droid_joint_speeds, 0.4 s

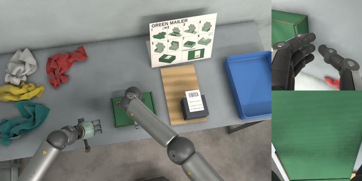R joints 88 -23 -144 23 -60 46 151, 660 44 62, 0 0 -100, 100 -1 0, 126, tips 0 -102 125, 23 101 129, 0 101 129, -23 103 128. L joints 97 58 -107 103 -54 5 44, 585 247 144, 24 -34 -91, 8 94 -33, 5, tips 0 12 145, 23 -11 146, 0 -10 146, -23 -11 147. Torso joints 750. Base. Camera 351 95 1302, 31 -6 -95, -19 -98 0

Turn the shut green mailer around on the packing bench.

[-0.03, -0.01, -0.04, -0.02, 0.04, 0.01, 0.03, 0.00, 0.000, 0.005, 0.004, 0.000, -0.011, 0.007, 0.000, -0.012, 0.008, 0.000, -0.008, 0.004, 0.00, 0.00, 0.00, 0.00, 0.00, 0.00, 0.00, 0.96, 0.000, 0.000, 0.000, 0.000, 0.000, 0.000, 0.000, 0.000, 0.000, 0.000, 0.000, 0.000, 0.000, 0.000, 0.000, 0.000]
